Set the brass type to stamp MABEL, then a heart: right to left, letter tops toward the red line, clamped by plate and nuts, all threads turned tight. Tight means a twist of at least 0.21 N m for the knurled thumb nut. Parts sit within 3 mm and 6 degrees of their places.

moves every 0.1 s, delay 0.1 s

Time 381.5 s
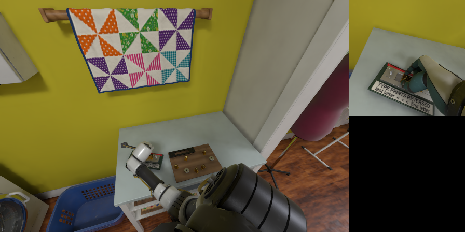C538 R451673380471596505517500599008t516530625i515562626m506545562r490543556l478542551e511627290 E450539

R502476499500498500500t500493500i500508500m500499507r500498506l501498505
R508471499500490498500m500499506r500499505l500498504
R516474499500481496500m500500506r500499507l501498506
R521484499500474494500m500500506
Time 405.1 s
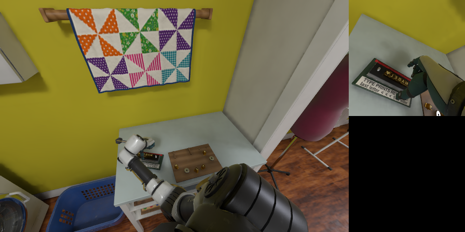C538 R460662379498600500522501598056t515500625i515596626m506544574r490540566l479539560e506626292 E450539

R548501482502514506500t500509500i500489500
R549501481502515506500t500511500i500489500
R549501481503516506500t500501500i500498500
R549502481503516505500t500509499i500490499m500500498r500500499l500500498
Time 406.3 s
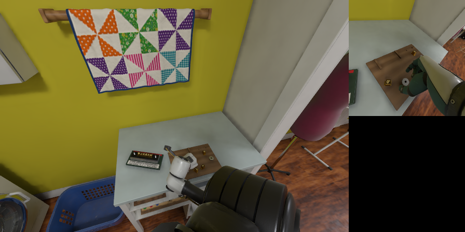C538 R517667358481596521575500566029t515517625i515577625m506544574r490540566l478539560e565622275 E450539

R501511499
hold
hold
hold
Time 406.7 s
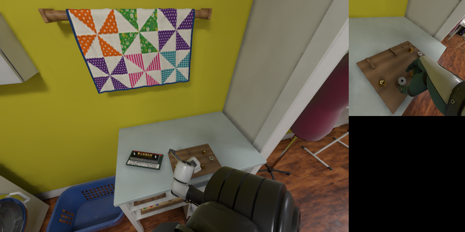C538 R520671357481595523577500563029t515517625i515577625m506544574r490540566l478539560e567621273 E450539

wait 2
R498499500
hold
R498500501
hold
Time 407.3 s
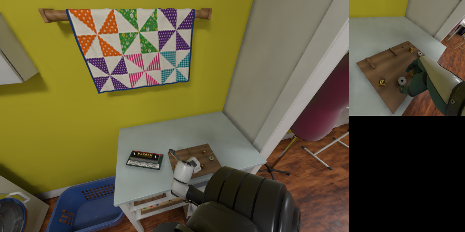C538 R520671357481596523577500563029t515517625i515577625m506544574r490540566l478539560e567621273 E450539

R498499500
hold
R498499499t500505500i500495500
R498506500
R498513500500500499500t500506500i500495500
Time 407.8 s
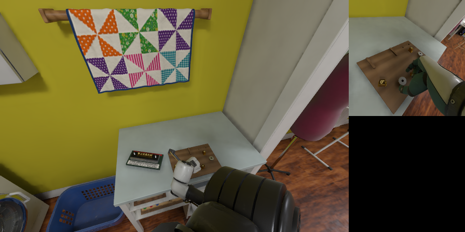C538 R520672357481596523577500563029t515517625i515577625m506544574r490540566l478539560e566621273 E450539

R499516500t500505500i500495500
R499514500t500505500i500495500
R499510500t500505500i500495500
R499505500t500506500i500495500
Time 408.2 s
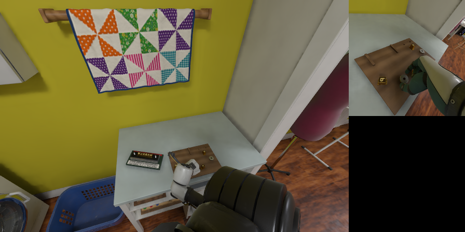C538 R520677357482596523577500563019t515523625i516571626m506544574r490540566l478539560e564623272 E450539

Rt500506500i500495500
R499500499t499501499i499499499
Rt500505498i500495498r500500499
Rt500509497i501490497m500500497r500500497l501500497
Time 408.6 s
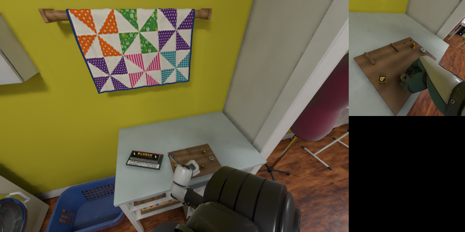C538 R520679357482596523577500563013t515528625i515567626m506544574r490540566l478539560e563623271 E450539

Rt501512497i502488497
R499497500m500500497r500500497
R499488500m500500497r500500497l501501497
R496477501m500500497r500500497
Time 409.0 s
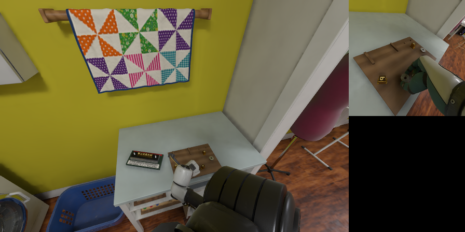C538 R520679357482596523577500563012t515528624i516565625m506544571r490540563l479539557e563623271 E450539

R485470504500496500500m500500497r500500497
R471469509500493500500m500500497r500500497l500500498
R459477513500490500500
R452487515500488500500m500500497r500501497l500500498
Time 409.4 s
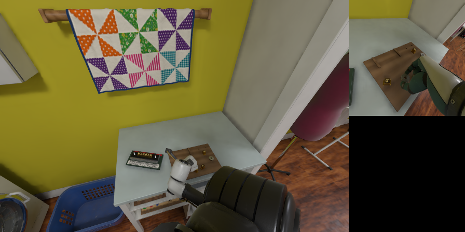C538 R514669359481596522574500567012t515528624i516565625m506544568r490540560l479540554e561624274 E450539

R448493516500487500500
R448495516500487500500m500500497l500501498
R449496516500487500500
R449496515501487500500m500501498r499501499
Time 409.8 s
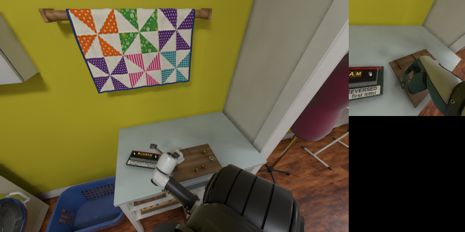C538 R495665365477596518561500579012t515528624i516565625m506544564r491541557l479540552e544630277 E450539

R449496515501487500500
R449496515500487500500
R449495516500487501500r500502499l500501500
R450495515500487501500
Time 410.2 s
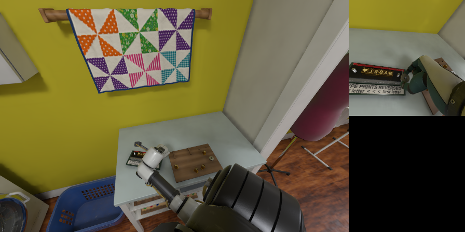C538 R474665372475596513546500589012t515528624i516565625m506545563r490541556l479541551e525631281 E450539

R450495515500488500500
R449495515501488500500
R451495514501488501500
R456497513500488501500
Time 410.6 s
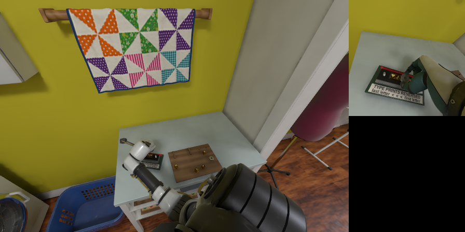C538 R455663378473596509531500595012t515528624i516565625m506545563r490543556l478542551e509628288 E450539

R469503509500491500500
R482508505
R494507501
R499501499500499501500
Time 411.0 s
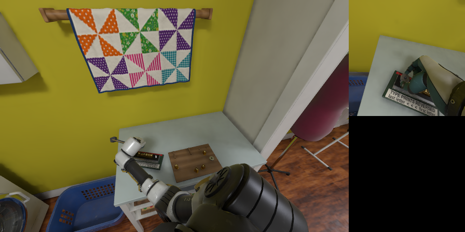C538 R439665383472596505517500599012t515528624i516565625m506545563r490543556l478542551e500623293 E450539

R501498498
hold
hold
hold
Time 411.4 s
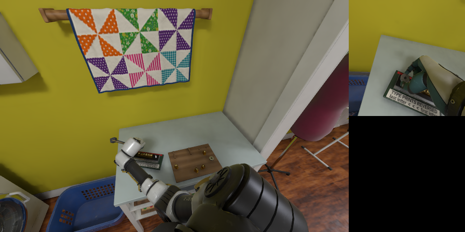C538 R439666383471596504516500599012t515528624i516565625m506545563r490543556l478542551e500623293 E450539

hold
R501497499
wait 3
R500499498501501500500
R500500498
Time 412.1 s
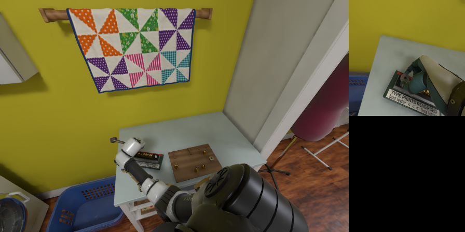C538 R439666383471596504516500599012t515528624i516565625m506545563r490543556l478542551e500623293 E450539

R500502497
R500502498
R501503498
R501503499
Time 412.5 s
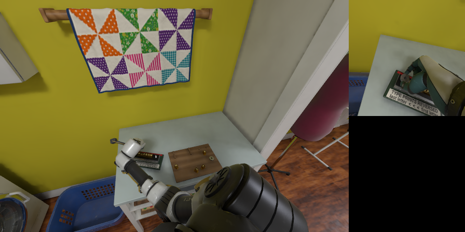C538 R439667382471596505517500599012t515528624i516565625m506545563r490543556l478542551e500623293 E450539

R500504499
R500503499
R500503499
R500503499
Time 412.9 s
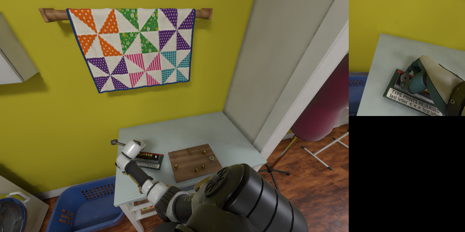C538 R439669382471596505517500599012t515528624i516565625m506545563r490543556l478542551e500623293 E450539

hold
hold
R500499499499500494500t500509498i500493498
R499499499498500489500t500503499i500497499
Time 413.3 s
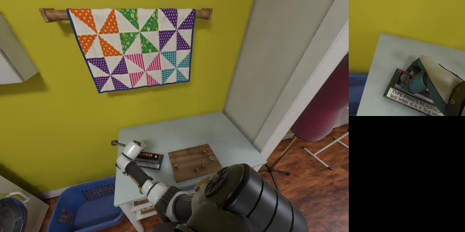C538 R439670383471596505517499599012t516528624i516565625m506545563r490543556l478542551e500623293 E450539

R498498499498500486500t500499500i500501500
R498498499498500486500t500497500i501503500
R498498499498500486500
R499497500498500488500
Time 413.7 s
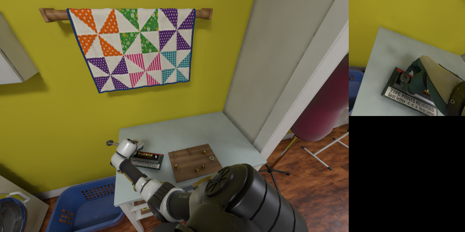C538 R439670383488599502517500599015t516526624i516567625m506545563r490543556l478542551e494620295 E450539

R506497506499500492500t500498500m500499503r500499502l500499501
R512498511t499499500i499501500m500499506l500500503
R503498508l500500503
R489497505r500500502
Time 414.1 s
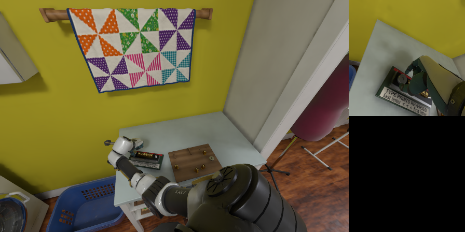C538 R442670385500600500517500599022t516519625i516569625m506544565r490542557l478541552e490617299 E450539

R482497506t499508499
R482497507t503509499r500500502l500499501
R485497490t505512498
R491498471t504514498r500499501
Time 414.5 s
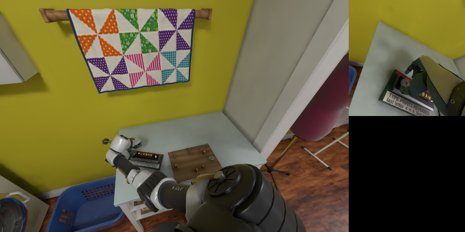C538 R436670387501600500516500599026t513516625i515569625m506544568r490542559l478541554e485612302 E450539

R502499473t502508499m500500501r500499501
R513497490t500499501m500500502r500500502l501499503
R520498497t499496501m500500504r500500502
R524499497m500500503r500500502
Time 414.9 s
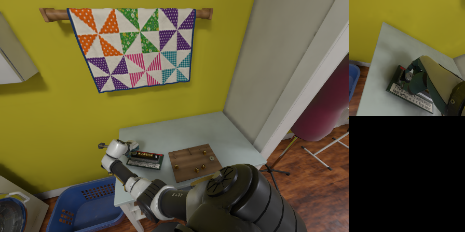C538 R436670379499600501516499599015t516528624i517573626m506544569r490541561l478540555e487616295 E450539

R519499508i498492499
R510498522i500490499r500499501
R495498520t500499500i500496500r500499501
R483499509i500500501m500500501r500500502l500500501
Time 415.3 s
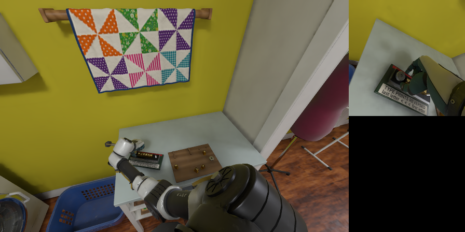C538 R442670384500600501516499599017t515524624i515569625m506544572r490541563l478540558e491618298 E450539

R478498506t502503500i500502500r500500502
R480497506t507506500
R485497490t508511500
R492498471t506512499
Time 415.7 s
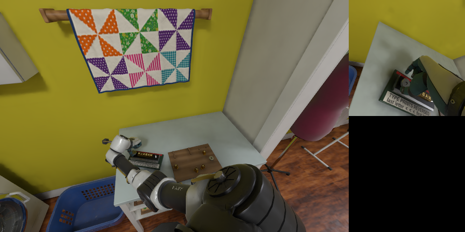C538 R437670387500600500516500599027t510515625i515569625m506544573r490541565l478540559e485612303 E450539

R503499473t502505499m500500501
R513498490t499500500l501499501
R520498497t498497500
R524499497
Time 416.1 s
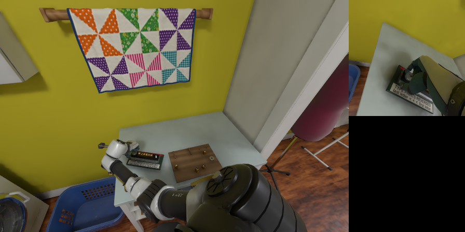C538 R436670379499600501516499599017t517526624i516573626m506544574r490541565l478539559e487616295 E450539

R519499508i499492499
R510499522i499491499
R495498520i500496500
R483499509i500500501r500500501
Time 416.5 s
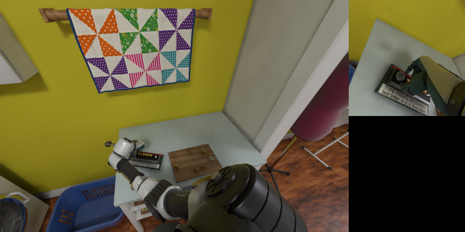C538 R442670382500600501516499599018t516524624i515570625m506544574r490541565l479539560e491618298 E450539

R479498506i500501500
R480497506t506507500i500501500
R485497489t508511500
R492498471t505512499
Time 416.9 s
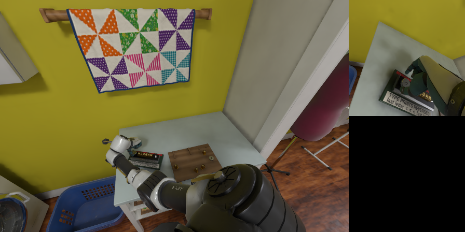C538 R436670387500600500516500599026t512516625i515569625m506544574r490541566l479539560e485612303 E450539

R503499474t502505499
R513497490t499499500
R520498497
R524500497
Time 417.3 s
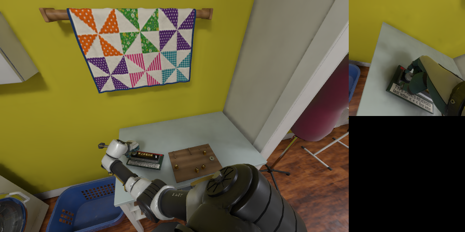C538 R436670379499600501516499599017t517526624i516573626m506544574r490541566l479539560e487616295 E450539

R519499507i499492499
R510498521i499491499
R495498520i500497499
R483499510
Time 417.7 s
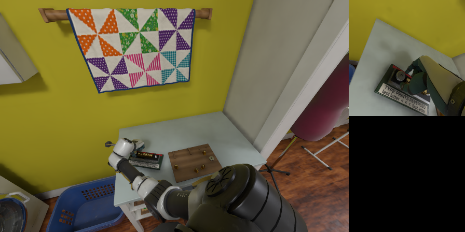C538 R442670383500600501517499599017t516524624i515569625m506544574r490541566l479539560e491618298 E450539

R479498506i501501500
R480498506t507506500
R485498490t508510499
R491498471t505512499
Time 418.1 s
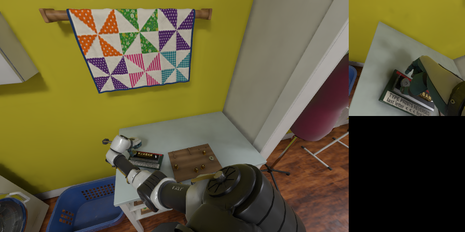C538 R436670387500600500516500599026t512516625i516569625m506544574r490541566l479539560e485612303 E450539

R503499473t502505499
R514497490t499500500i499501500
R521498497t498498500i499500500
R524499497
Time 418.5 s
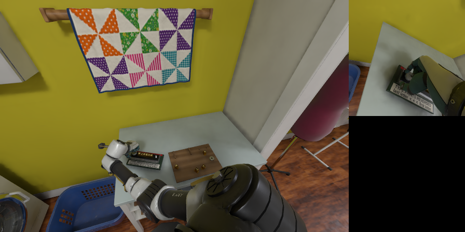C538 R436670379499600501516499599017t517526624i517572626m506544574r490541566l479539560e487616295 E450539

R519499508i498492499
R510498522i500491499
R495498520i500496499
R483499509i501500500
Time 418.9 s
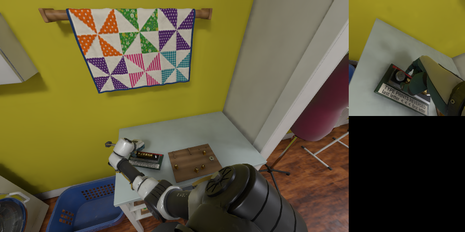C538 R442670382500600501517499599018t515524624i515571625m506544574r490541566l479539560e491618298 E450539

R478498506i500501500
R480497506t507505500
R485497490t510510500
R491498471t507512499
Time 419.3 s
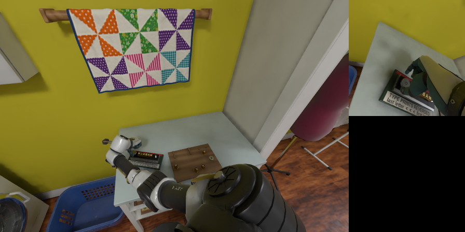C538 R436670387500600500516500599026t512515625i515569625m506544574r490541566l479539560e485612303 E450539

R502499473t502506499
R513498489t498500500
R521498497
R525499497t498497501
